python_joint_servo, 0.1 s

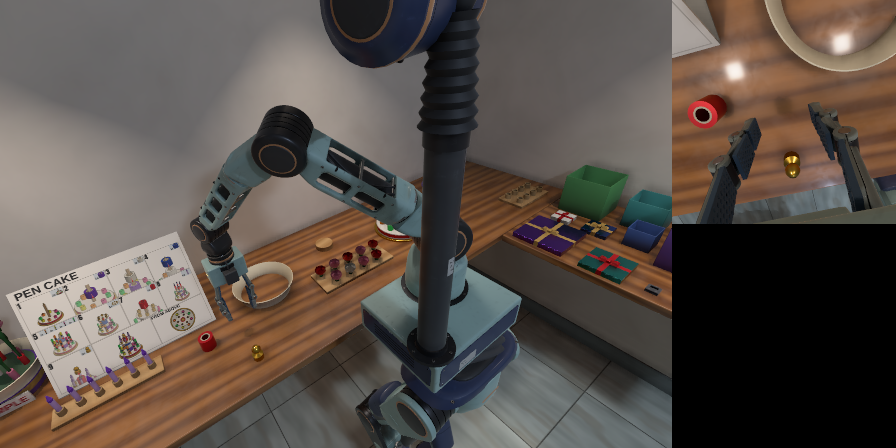R joints -65 45 -28 96 27 45 24, 408 366 99, 1 -1 -100, 0 -100 1, 62. Torso joints 376. Base. Camera -343 470 773, 72 -44 -53, -57 -81 -11
arm.servo_j([-1.132, 0.791, -0.495, 1.680, 0.478, 0.786, 0.417])
arm.gripper.move(0.062)
torso.move(0.376)
base.move(0.000, 0.000, 0.000)

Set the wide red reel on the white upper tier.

arm.servo_j([-1.131, 0.791, -0.494, 1.681, 0.478, 0.786, 0.415])
base.move(0.003, 0.030, 0.000)
